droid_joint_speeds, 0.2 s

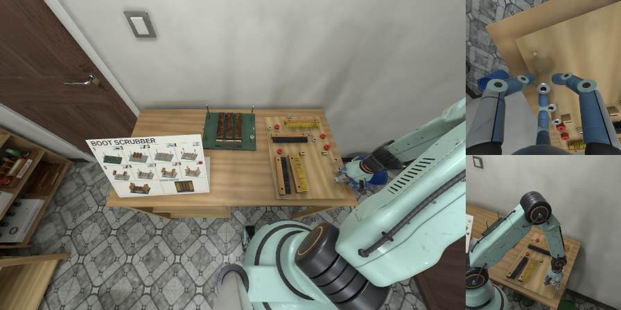R joints 46 36 122 14 17 -104, 274 -302 48, 2 -1 -100, 72 69 0, 34, tips 0 -25 147, 21 13 146, -22 12 147. Torso joints 308. Base. Head 0 62. Camera 34 210 741, 47 0 -88, 0 -100 0

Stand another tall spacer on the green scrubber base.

[0.00, 0.00, 0.00, 0.00, 0.00, 0.00, 0.82, 0.000, 0.023, 0.004, -0.017, -0.009, 0.002, 0.017, -0.009, 0.002, 0.000, 0.000, 0.000, 0.00, 0.00, 0.00]
